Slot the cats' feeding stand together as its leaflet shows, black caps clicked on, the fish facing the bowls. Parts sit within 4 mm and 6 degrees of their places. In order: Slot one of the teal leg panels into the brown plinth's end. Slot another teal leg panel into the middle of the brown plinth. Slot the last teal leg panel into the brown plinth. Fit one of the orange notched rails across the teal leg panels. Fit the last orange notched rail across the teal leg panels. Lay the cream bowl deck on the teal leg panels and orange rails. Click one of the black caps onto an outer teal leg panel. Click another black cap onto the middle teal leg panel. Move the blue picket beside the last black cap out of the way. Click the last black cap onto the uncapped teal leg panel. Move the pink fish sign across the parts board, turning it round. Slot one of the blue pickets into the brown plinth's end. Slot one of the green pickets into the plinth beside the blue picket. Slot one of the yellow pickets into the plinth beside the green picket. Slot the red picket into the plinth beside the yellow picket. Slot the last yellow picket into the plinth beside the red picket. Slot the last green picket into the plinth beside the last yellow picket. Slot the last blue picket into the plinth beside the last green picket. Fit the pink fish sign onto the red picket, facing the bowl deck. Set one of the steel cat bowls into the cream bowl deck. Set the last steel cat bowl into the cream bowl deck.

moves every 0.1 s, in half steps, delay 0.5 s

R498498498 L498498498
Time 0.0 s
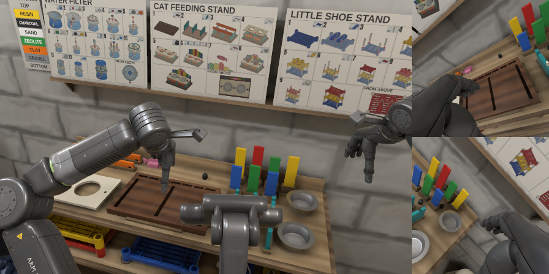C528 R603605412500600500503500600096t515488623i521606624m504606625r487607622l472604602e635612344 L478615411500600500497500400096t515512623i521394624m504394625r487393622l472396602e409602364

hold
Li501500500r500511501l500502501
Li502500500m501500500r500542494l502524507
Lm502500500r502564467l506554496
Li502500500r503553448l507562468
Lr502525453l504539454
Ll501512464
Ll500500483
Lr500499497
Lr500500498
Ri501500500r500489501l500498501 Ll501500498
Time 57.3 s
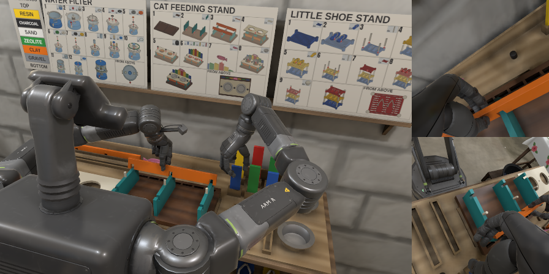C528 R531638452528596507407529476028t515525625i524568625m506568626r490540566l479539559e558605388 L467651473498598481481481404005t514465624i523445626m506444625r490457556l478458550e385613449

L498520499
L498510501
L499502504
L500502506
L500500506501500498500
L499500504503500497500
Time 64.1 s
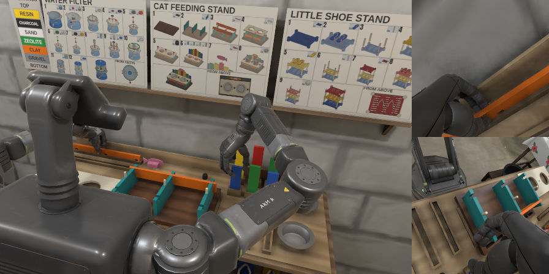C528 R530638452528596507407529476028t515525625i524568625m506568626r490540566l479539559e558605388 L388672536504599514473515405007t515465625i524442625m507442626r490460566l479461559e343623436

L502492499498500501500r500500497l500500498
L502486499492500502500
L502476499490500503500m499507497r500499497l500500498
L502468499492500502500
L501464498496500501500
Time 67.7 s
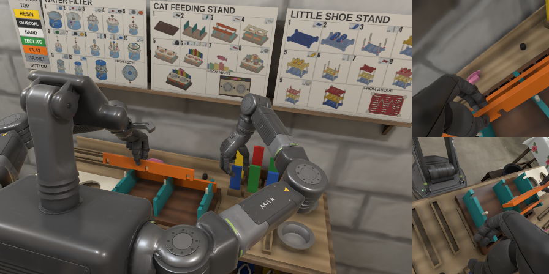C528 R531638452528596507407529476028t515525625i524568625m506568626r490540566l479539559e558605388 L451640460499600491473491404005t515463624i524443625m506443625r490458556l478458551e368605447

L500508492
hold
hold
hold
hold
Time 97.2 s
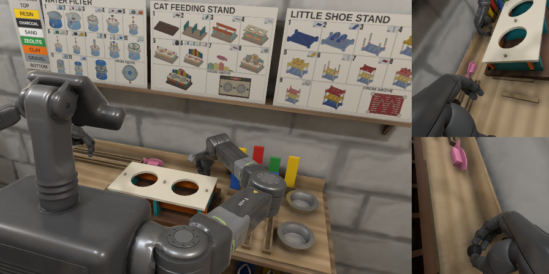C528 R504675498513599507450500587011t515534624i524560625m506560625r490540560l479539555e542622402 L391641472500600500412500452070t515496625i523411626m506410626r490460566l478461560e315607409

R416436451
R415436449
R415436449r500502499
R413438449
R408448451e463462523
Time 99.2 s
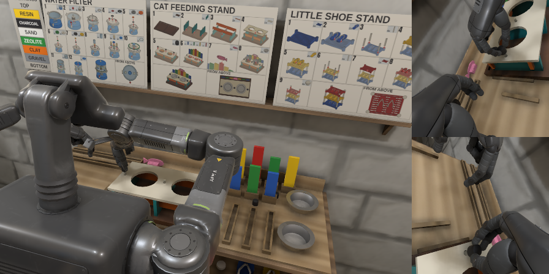C528 R433645466513599508450500587011t515534624i524560625m506560625r490543556l478541551e515602416 L391641472500600500412500452070t515496625i523411626m506410626r490460566l478461560e315607409

R503504497501500502500
R501504498
Re498496501
R501502498
R501504498
R501506498
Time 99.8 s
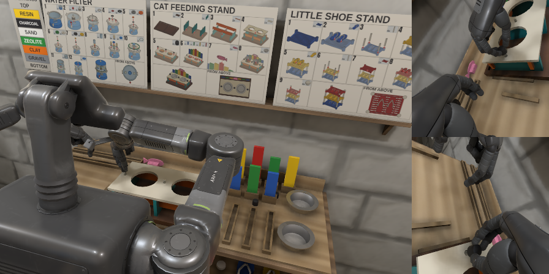C528 R433646465512599508450499587011t515534624i524560625m506560625r490543556l478541551e516603416 L391641472500600500412500452070t515496625i523411626m506410626r490460566l478461560e315607409

R501508498
R501510498
R501514498
R501514498
R501514498
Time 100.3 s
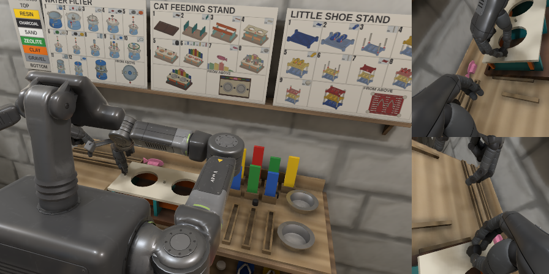C528 R433648465511599508450499587011t515534624i524560625m506560625r490543556l478541551e516603416 L391641472500600500412500452070t515496625i523411626m506410626r490460566l478461560e315607409

R501518498
R501520498
R501522498
hold
hold
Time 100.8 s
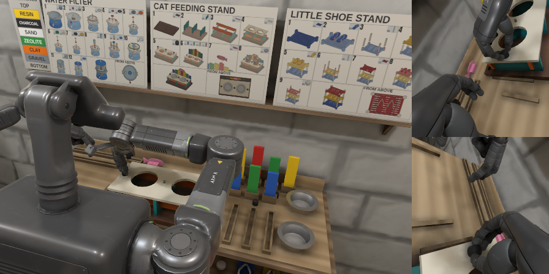C528 R433650466511599508450498587011t514534624i524560625m506560625r490543556l478541551e516605416 L391641472500600500412500452070t515496625i523411626m506410626r490460566l478461560e315607409

R503514497
R503506497
R503500497
R503494497
R503492495
R501490496
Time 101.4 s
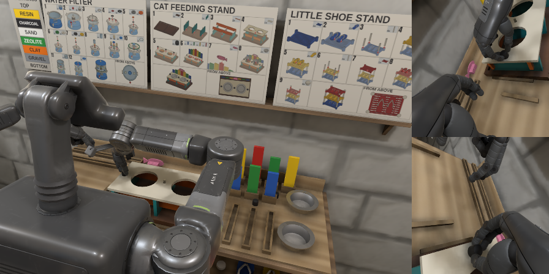C528 R433651466511599509450498587011t514534624i524560625m506560625r490543556l478541551e516605416 L391641472500600500412500452070t515496625i523411626m506410626r490460566l478461560e315607409

hold
R501492498
hold
hold
R501498498t501513496i498493498m500494498
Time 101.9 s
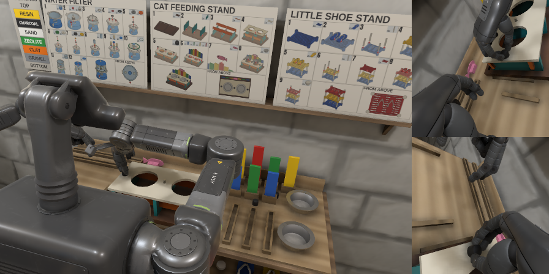C528 R433650466511599508450499587011t514534624i524560625m506560625r490543556l478541551e516605416 L391641472500600500412500452070t515496625i523411626m506410626r490460566l478461560e315607409

Rt500501500i500500501m500499500
Rt500499500i500501500m500501500
R501496498t500499500i500501500m500501500
R501488498t500498499i500502499m500502499
R503478497t500498499i500503499m500503499
R512456497501506502500t500493500i500507500m500507500r500498504l500500502e501474498
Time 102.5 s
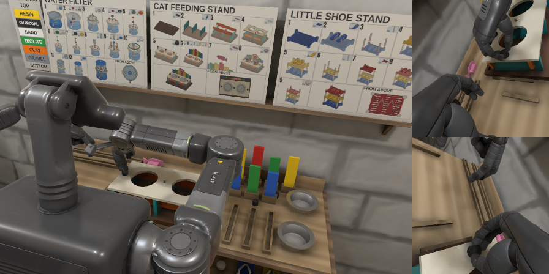C528 R433650466511599508450499587012t514533624i524561625m506561625r490543556l478541551e516605416 L391641472500600500412500452070t515496625i523411626m506410626r490460566l478461560e315607409

R524442497501514502500m500507500l500499503e509464493
R541454497501524504500t501495501r500498507l501498506e518474491
R557480495500532506500i499502500r500500504e532488487
R567498494500536506500r500500503l500500503
R567498496500538506500r500500502l500500502
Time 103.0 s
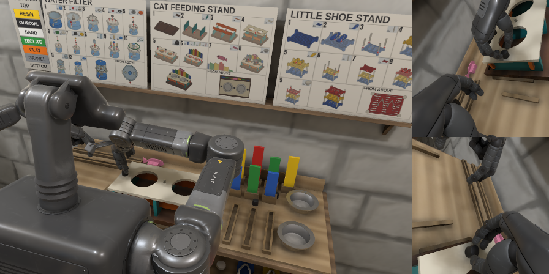C528 R433647465511599508450499587018t514530623i524564625m506564625r490543556l478541551e516602416 L391641472500600500412500452070t515496625i523411626m506410626r490460566l478461560e315607409

R565498495499538504500r500500502l500500502
R565498495501538504500r500500502
R567498494501538504500r500500502
R567498496500538506500l500500501
R565498496500538506500r500499501e529496484
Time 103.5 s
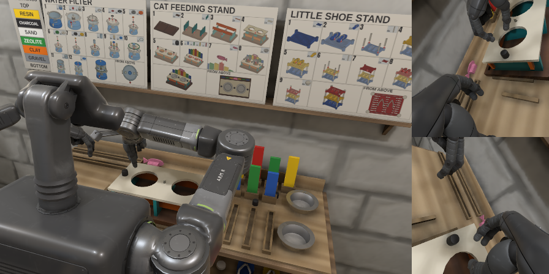C528 R446640465508599506474497596030t515524624i524569625m506570625r490541563l478540557e525599412 L391641472500600500412500452070t515496625i523411626m506410626r490460566l478461560e315607409

R565498495500538506500
R567498494501538504500
R567498494501538504500
R567498494499538504500
R567498494500538506500
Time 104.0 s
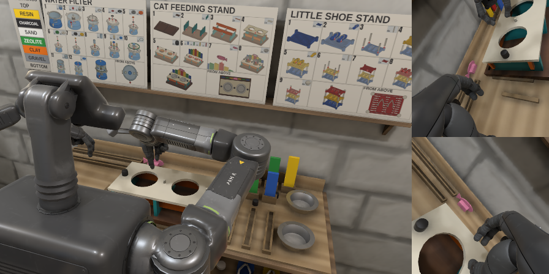C528 R462640464505600504508496600030t515524624i523570625m506570625r490541566l478539559e533599408 L391641472500600500412500452070t515496625i523411626m506410626r490460566l478461560e315607409

R567500496500538506500e522500483
R567504496500538506500e526500480
R567508494501538504500
R567512494501538504500
R565516495500538506500
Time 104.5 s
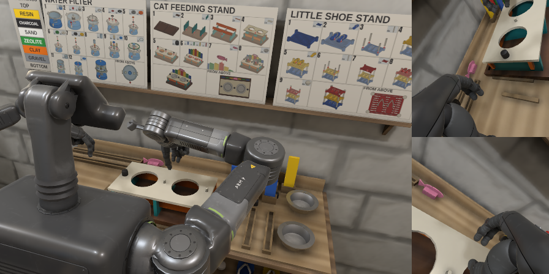C528 R479640463501600503541497591030t515524624i523570625m506570625r490540566l478539560e541600404 L391641472500600500412500452070t515496625i523411626m506410626r490460566l478461560e315607409

R565518495500538506500
R567522494502538506500
R567524494501538504500e520510482
R567526494499538504500e519494480
R565524495500538506500e517490481
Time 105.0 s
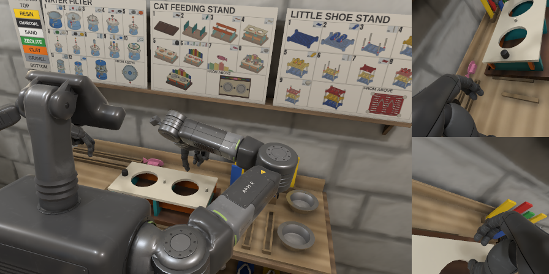C528 R496642463497600504569499572030t515524624i523570625m506570625r490540566l478539560e547602399 L391641472500600500412500452070t515496625i523411626m506410626r490460566l478461560e315607409

R567524496502538506500
R567526494502538506500
R567526494500538506500
R565524495500538506500
R565524495501538504500
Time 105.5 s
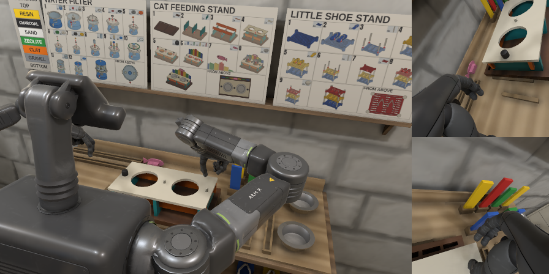C528 R512649462493600506589504545030t515524624i523570625m506570625r490540566l478539560e552603394 L391641472500600500412500452070t515496625i523411626m506410626r490460566l478461560e315607409

R565524495501538504500e509510489
R567526494502538506500
R567526494502538506500
R564530493500536506500
R561534494500534506500
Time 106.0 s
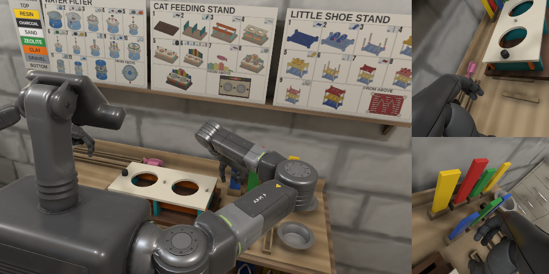C528 R529655461490599509599509512030t515524624i523570625m506570625r490540566l478539560e556608390 L391641472500600500412500452070t515496625i523411626m506410626r490460566l478461560e315607409

R542542495501526504500
R524544497501514502500
R510530497500506500500
hold
hold
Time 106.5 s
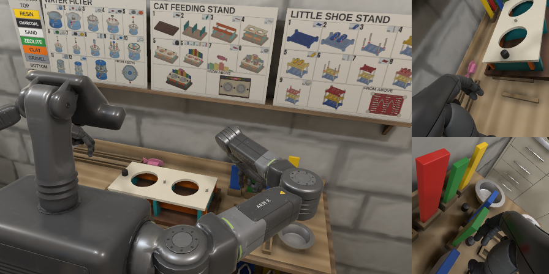C528 R546663460488599513597514479030t515524624i523570625m506570625r490540566l478539560e558612387 L391641472500600500412500452070t515496625i523411626m506410626r490460566l478461560e315607409

R499498498
hold
R500504500t500505500i500495500m500496501
R500514500
R499520498501498498500t500505500i500495500m500496500e499504502
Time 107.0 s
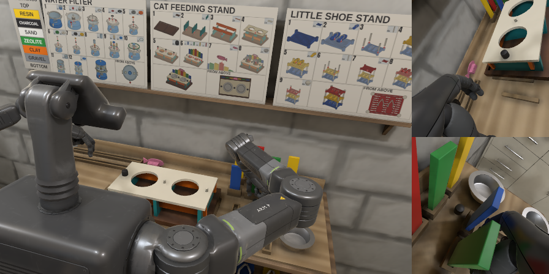C528 R550670460488598514594515470030t515524624i523570625m506570625r490540566l478539560e558615387 L391641472500600500412500452070t515496625i523411626m506410626r490460566l478461560e315607409

R499522498t500505500i500495500m500494500e499504502
R499516498t500504500i500495500m500494500
Rt500504500i500495500
Rt500501500i500499500m500499500
Rt501511496i499496498m500496497r500500499l501500499
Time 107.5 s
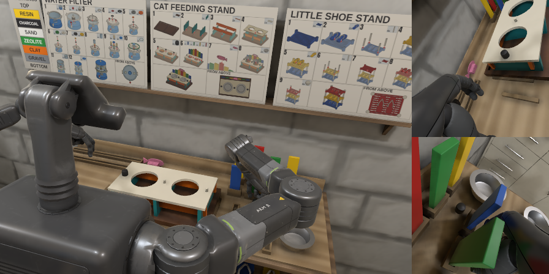C528 R550673460489598514594515470022t515529624i523565625m506566626r490540566l478539560e558616387 L391641472500600500412500452070t515496625i523411626m506410626r490460566l478461560e315607409

Rt502521492i498491496m500491495r500500497l501500497
Rt503527489i498487495m500488494
Rr500500497
Rr500500497l501500498
Rt502524491l501500498
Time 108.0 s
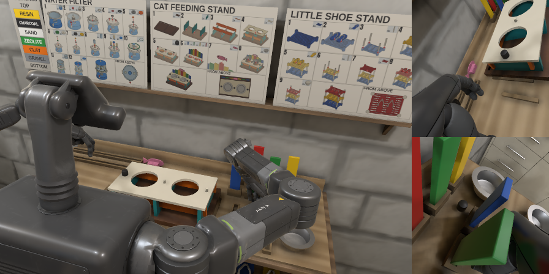C528 R550675460490598514595514471015t515531625i524561626m506562626r490540566l478539559e558616387 L391641472500600500412500452070t515496625i523411626m506410626r490460566l478461560e315607409

R502496499t502523491i498489496r500500497l500500498
R502476499t502524491i498488496r500500497l500500498
R498454499500496500500t502521492i498490496m499489495l500500498
R482444497500484500500t502516494i498492497m499491496r500501497l500501498
R467450494500472500500l500501498
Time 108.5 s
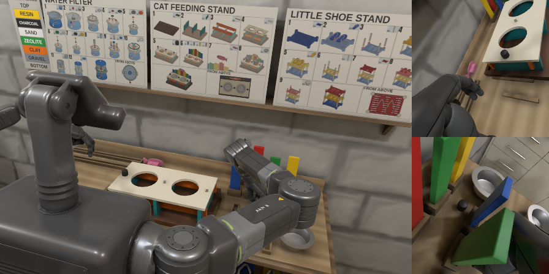C528 R550675460490598514595514471012t516533624i524560625m506562625r490540561l479539555e558616387 L391641472500600500412500452070t515496625i523411626m506410626r490460566l478461560e315607409

R458460497500464500500
R458466497500462500500r499501499l500501499
R458468497500462500500e505480495
R458468497501462502500
R455468496501462502500t501516495r500502499l500501499
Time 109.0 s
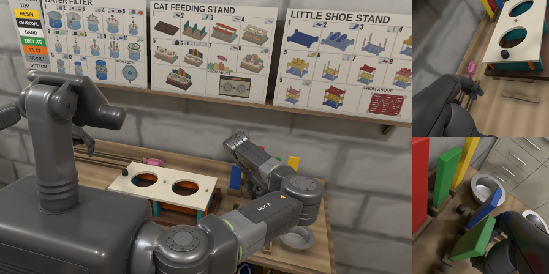C528 R547666460488598513597514481013t515533624i524561625m506562625r490541557l479540552e559613386 L391641472500600500412500452070t515496625i523411626m506410626r490460566l478461560e315607409

R455468496500462500500
R455468496500460500500
R458468497500462500500
R458468497501462502500
R456468498501462502500
